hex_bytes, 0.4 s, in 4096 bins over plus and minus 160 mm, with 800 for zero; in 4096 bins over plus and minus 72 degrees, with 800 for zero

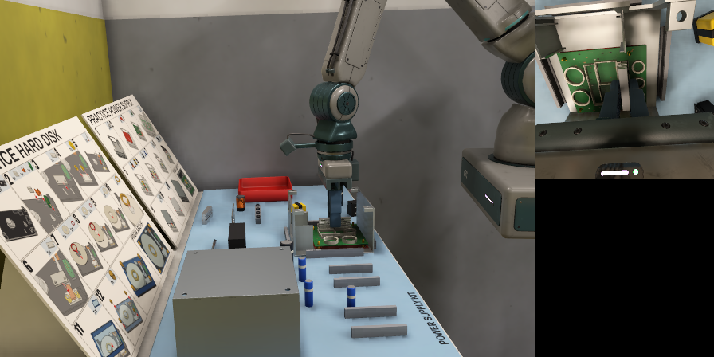R 117 323 977, 0 100 0, -4 0 100, 11. Base. Camera 369, -1 24 97, 100 3 0

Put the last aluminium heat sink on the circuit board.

7FE7FF7B6800800800C8E800800800
